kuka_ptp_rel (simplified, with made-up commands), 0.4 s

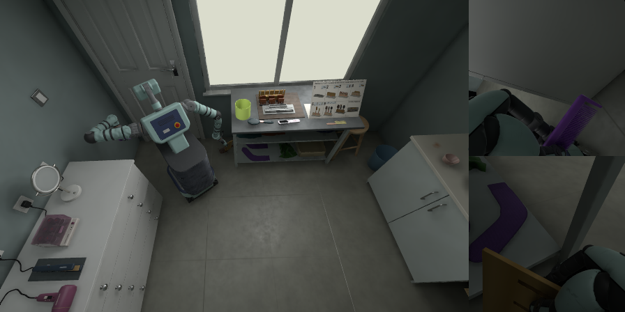R joints 6 52 -58 69 38 -52 -98, 57 -517 217, 22 -50 -84, -95 7 -30, 0, tips 12 34 104, 18 46 105, 3 46 105. L joints 67 100 -50 125 148 -117 -124, 412 350 634, 6 -24 -97, 91 -38 15, 0, tips 13 -31 104, 18 -41 105, 4 -42 105. Torso joints 9. Base. Camera -1147 208 1996, 47 -32 -82, -61 -80 -4

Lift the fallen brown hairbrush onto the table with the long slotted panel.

R: PTP_REL {A1 -2.90, A2 -1.62, A3 1.35, A4 -1.08, A5 -9.69, A6 4.15, A7 5.58}
